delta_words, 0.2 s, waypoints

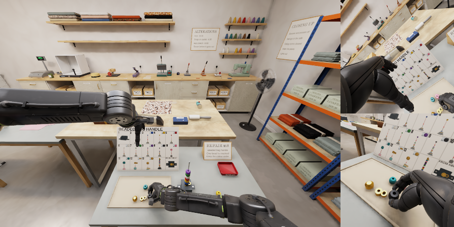R -105 693 302, -49 87 -10, -19 0 98, 20, tips 13 23 104, 20 56 105, 5 55 105, -9 36 47, -18 35 43. L -122 311 355, 0 100 0, 2 0 -100, 81, tips 13 10 103, 18 -89 104, 3 -90 105, -11 -90 102, -24 -88 86. Base. Camera 736, 0 51 86, 100 0 0

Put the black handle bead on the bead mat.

R right 1 down 23 tipaway 0 close 15t501513497i499492498m500493498r500500500l501499501 L right 0 tipaway 0 B500500500
